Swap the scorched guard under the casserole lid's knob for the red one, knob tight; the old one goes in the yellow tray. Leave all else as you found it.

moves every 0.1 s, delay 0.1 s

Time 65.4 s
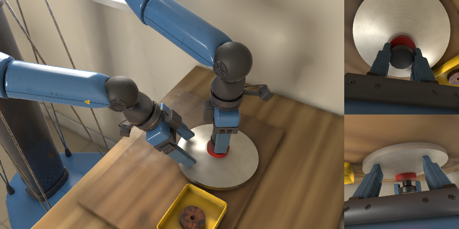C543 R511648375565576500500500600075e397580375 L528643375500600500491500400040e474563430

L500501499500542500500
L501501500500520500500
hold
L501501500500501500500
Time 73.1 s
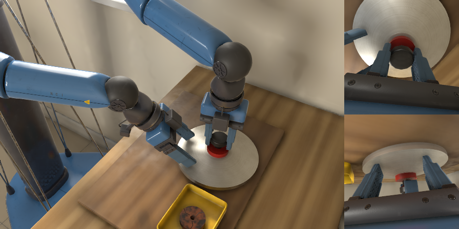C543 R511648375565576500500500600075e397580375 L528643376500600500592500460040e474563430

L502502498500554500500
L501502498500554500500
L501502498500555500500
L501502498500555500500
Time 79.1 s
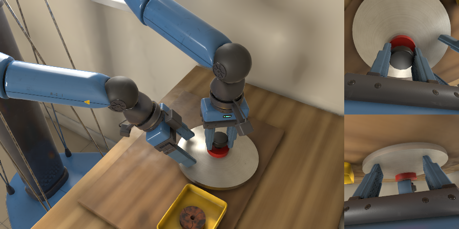C543 R511648375565576500500500600075e397580375 L528643375500600500400500499040e474563430

L502501501500555500500
L503501501500555500500
L503501501500555500500
L503501500500555500500
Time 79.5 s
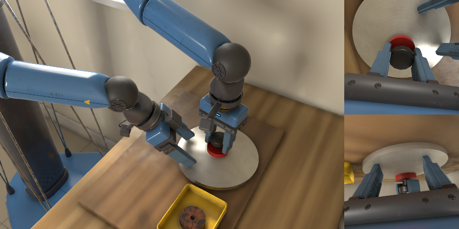C543 R511648375565576500500500600075e397580375 L527643375500600500432500573040e474563430

L504501500500555500500
L504501500500555500500
L504501500500555500500
L504501499500555500500
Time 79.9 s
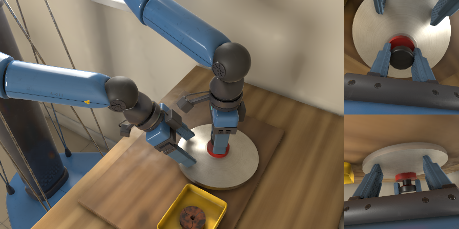C543 R511648375565576500500500600075e397580375 L527643376500600500509500600040e474563430

L504501499500555500500
L504501498500555499500
L504501498499555499500
L504501498499556500500
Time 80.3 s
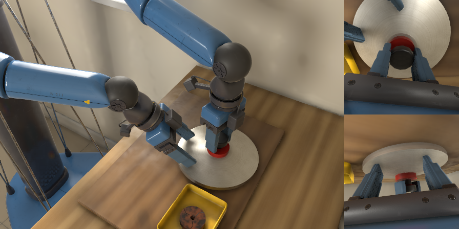C543 R511648375565576500500500600075e397580375 L527644376499600500580500560040e474563430

L503501498499556500500
L503501497499555500500
L503501497499555500500
L502501497499556500500
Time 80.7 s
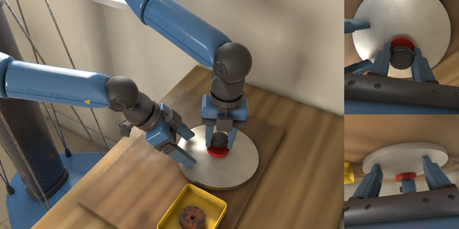C543 R511648375565576500500500600075e397580375 L528644376500600501598500481040e474563430

L502501497500556500500
L501501497500555500500
L501501498500555500500
L501501498500555500500
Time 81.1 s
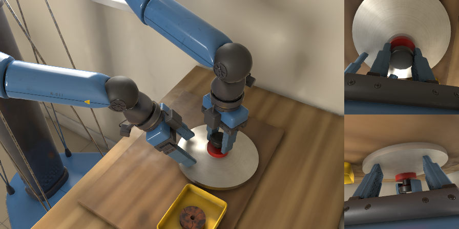C543 R511648375565576500500500600075e397580375 L528644376500600501552500414040e474562430

L500501498500555500500
L500501499500555501500
L500501499500556501500
L500501499500543500500
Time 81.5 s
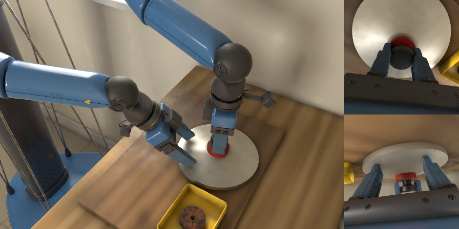C543 R511648375565576500500500600075e397580375 L528644375500600500471500404040e474562430

L500501500500520500500
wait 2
L501501500500500500510
L501501500500500500508
hold
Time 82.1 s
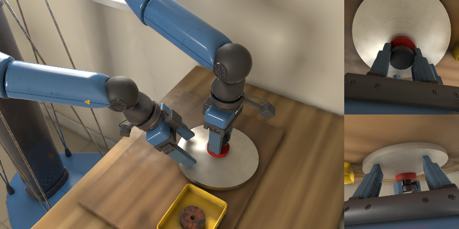C543 R511648375565576500500500600075e397580375 L528644375500600500445500417040e474563430

hold
L501501500500497500500
L501500500500479500500
L501500500500461500500
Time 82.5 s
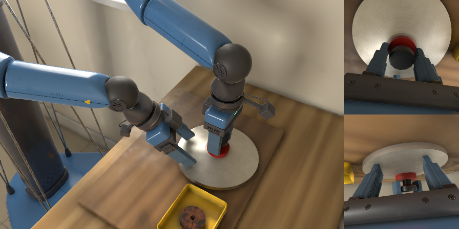C543 R511648375565576500500500600075e397580375 L528644375500600500446500416048e474563430

L501500499500453500500
L501500499500452500500
L501500500500452500500
L500500500500452500500
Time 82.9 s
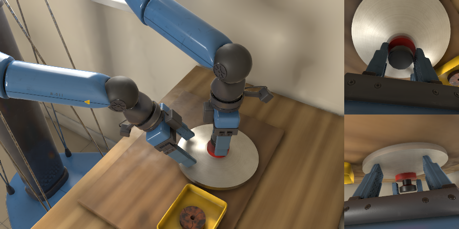C543 R511648375565576500500500600075e397580375 L528644375500600500509500400048e474562430

L500501500500452500500
L501501500500451500500
L501500500500451501500
L501500499500452501500
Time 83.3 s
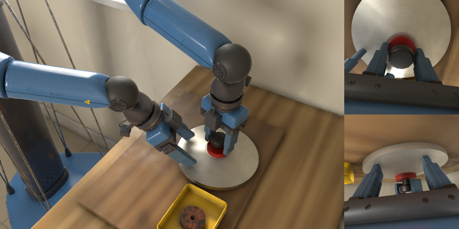C543 R511648375565576500500500600075e397580375 L528644375500600500574500433048e474563430

L501501499500452500500
L501501500500452500500
L501500500500452500500
L501500500500451500500
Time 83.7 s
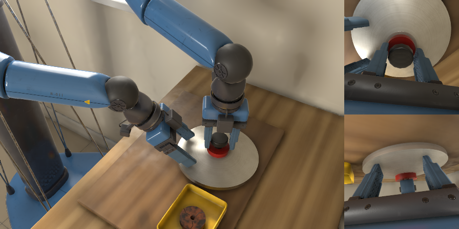C543 R511648375565576500500500600075e397580375 L528644375500600500600500501048e475562430

L500501500500452500500
L500501500500455500500
L501500500500472500500
hold
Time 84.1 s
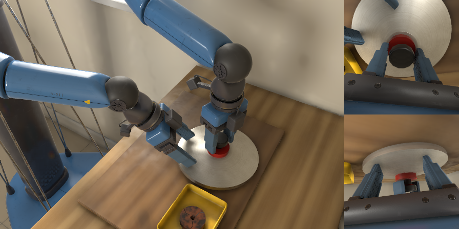C543 R511648375565576500500500600075e397580375 L528644375500600500574500567048e474563430

hold
L501501499500500500481
hold
hold
hold
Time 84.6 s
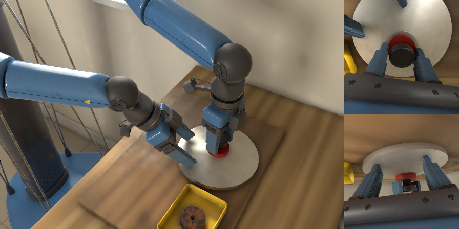C543 R511648375565576500500500600075e397580375 L528644375500600500569500573048e474562430

hold
hold
L501500500500503500500
L501501500500520500500
